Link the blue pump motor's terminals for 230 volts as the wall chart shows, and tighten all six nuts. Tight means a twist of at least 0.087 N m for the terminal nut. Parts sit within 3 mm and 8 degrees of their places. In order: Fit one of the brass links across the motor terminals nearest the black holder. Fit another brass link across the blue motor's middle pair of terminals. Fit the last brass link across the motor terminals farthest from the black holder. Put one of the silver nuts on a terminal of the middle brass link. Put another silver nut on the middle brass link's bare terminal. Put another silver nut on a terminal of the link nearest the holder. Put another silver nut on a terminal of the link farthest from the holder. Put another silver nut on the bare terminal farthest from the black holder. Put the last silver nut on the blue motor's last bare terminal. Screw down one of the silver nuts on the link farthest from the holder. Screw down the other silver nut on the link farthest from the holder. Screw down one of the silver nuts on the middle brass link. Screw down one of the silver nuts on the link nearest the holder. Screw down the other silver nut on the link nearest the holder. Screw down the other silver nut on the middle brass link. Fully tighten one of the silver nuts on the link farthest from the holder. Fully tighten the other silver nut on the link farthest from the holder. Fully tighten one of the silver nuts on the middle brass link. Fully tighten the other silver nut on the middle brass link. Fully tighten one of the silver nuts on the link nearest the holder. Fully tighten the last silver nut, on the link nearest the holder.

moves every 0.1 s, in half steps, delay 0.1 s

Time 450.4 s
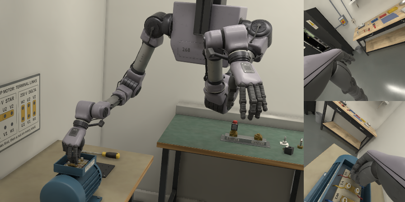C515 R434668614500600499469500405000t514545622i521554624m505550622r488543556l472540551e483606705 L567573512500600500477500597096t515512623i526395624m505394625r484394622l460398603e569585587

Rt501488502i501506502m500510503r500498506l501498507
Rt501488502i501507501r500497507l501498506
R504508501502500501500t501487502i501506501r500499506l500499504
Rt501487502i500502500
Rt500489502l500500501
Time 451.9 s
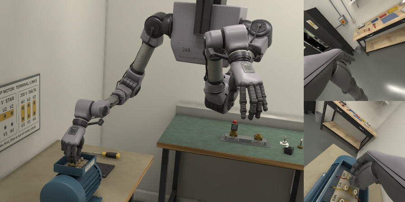C515 R432666613500600500469500405013t515533624i522561625m505560625r489540566l473538559e482605705 L568573512500600500477500597096t515512623i526395624m505394625r484394622l460398603e569585587

R471498485
R483500489
hold
hold
R499500502
hold
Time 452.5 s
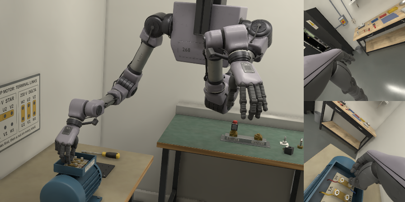C515 R428665610500600500469500405013t515533624i522561625m505560625r489540566l473538559e478605701 L568573512500600500477500597096t515512623i526395624m505394625r484394622l460398603e569585587

R507500505500494500500
R514502507500488500500
R521502512500476500500
R525500513500466500500
R522500515500462500500
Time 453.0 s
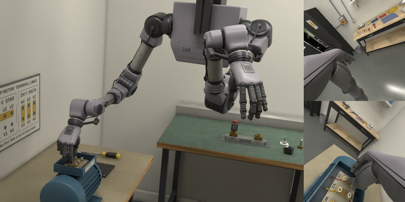C515 R430666612500600500478500402013t515533624i522561625m505560625r489540566l473538559e477604703 L568573512500600500477500597096t515512623i526395624m505394625r484394622l460398603e569585587

R517500511501462498500
R509500505501460498500
R502500501500460500500
R498500499498460499500
R500502500499460497500
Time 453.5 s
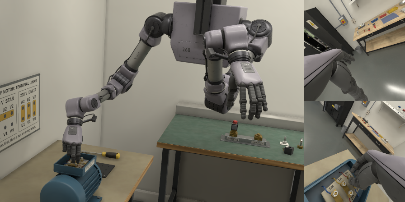C515 R434666614499600500514500401013t515533624i522561625m505560625r489540566l473538559e471600705 L567573512500600500477500597096t515512623i526395624m505394625r484394622l460398603e569585587

R498506499501462498500
R500510500500462500500
R500512500500472500500
R500512500500480500500t500501500i500498500m500498500
R500510500t500504500i500495500m500495500
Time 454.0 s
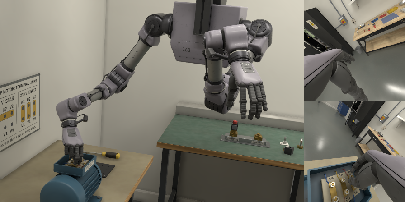C515 R434668614500600500547500412013t515533624i522561625m505560625r489540566l473538559e466599698 L567573512500600500477500597096t515512623i526395624m505394625r484394622l460398603e569585587

R500506500502496501500m500495500
Rt500504500i499495500m500495500
R500500500500500500500t500504500i500499500
Rt500503499i500497499m500498499
R499502502500502500500t501511496i499494497m500495497r500501498l500500498
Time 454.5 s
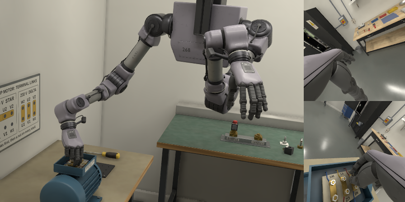C515 R434669614500600500551500414005t515536625i521557626m505555626r489540566l473538559e466600696 L568573512500600500477500597096t515512623i526395624m505394625r484394622l460398603e569585587

Rt502516493i499490496m500492495r500500497
R500500500500502500500t502516494l500500497
R500500500500504500500i499491497m500492496r500500497
R500500500500506500500r500500497l500500498
R500500500500508500500r500500497l500500498
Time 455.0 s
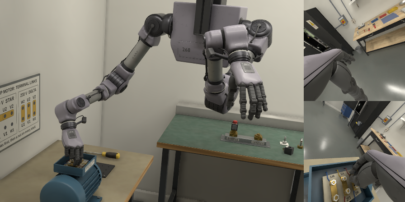C515 R434669614500600500549500413001t515539623i521555625m505554625r489540563l473538557e466600696 L567573512500600500477500597096t515512623i526395624m505394625r484394622l460398603e569585587

R499500497500510500500r500500497l500500498
R499500497500514500500
R499500497500516500500t503516494m500492496r500501497l500501498
R497502497500518500500t503519492i499490496m500490495l500501498
R497502497500518500500t504521491i499489495m500489495r500501498l500501498
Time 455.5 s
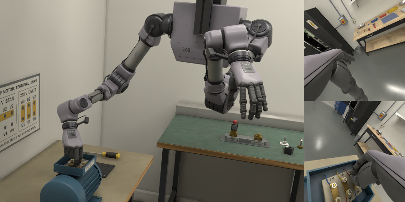C515 R434669614500600500540500408001t514539623i521555625m505554625r489540559l473538554e467600698 L568573512500600500477500597096t515512623i526395624m505394625r484394622l460398603e569585587

R497500497499520502500t504522490i499488495r500501499l500501498
R497500497499520502500r500501499
R497500497500518500500r500501499l500501499
R495500496500518500500
R495502496499518502500
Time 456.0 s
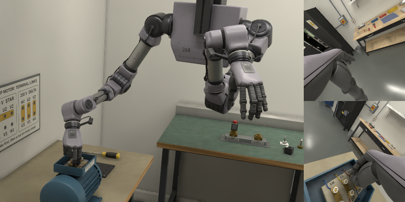C515 R434669614500600500524500403000t515539623i521555625m505553625r488542556l472539551e470601701 L568573512500600500477500597096t515512623i526395624m505394625r484394622l460398603e569585587

R495500496499518502500
R494500498500520500500
R494500498498520499500
R494500498499520502500
R494500498499518502500
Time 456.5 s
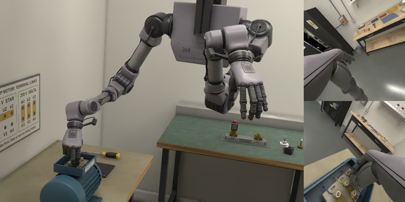C515 R434669614501600500507500400000t514538623i521554625m505553625r488542556l472540551e473602704 L568573512500600500477500597096t515512623i526395624m505394625r484394622l460398603e569585587

R494500498500518500500
R494500498500520500500
R494502498499520502500
R494500498499520502500
R494500498502518501500
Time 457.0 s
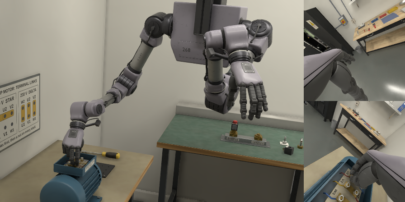C515 R434669614501600499489499401001t514538623i521554625m505553625r488542556l472540551e477604705 L568573512500600500477500597096t515512623i526395624m505394625r484394622l460398603e569585587

R494500498502518501500t506523490m500490494r500501500
R496502501499518502500
R496502501499518502500
R496502501500514500500m500492496
R496502499500510500500t505523490i499485493m500501501
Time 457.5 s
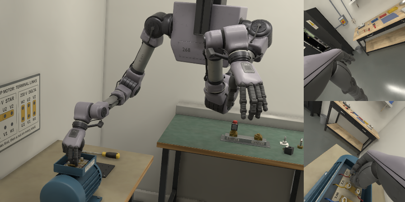C515 R434669614500600500473500404000t514539623i521556625m505546621r488543556l472540551e482605705 L567573512500600500477500597096t515512623i526395624m505394625r484394622l460398603e569585587

Rt505522491i499485494m500499499
R497502497502502501500t504517494i499489496m500499499
R501500498t501506498i500496499
R503498499t500499500i500501500m500500501
Rm500501500
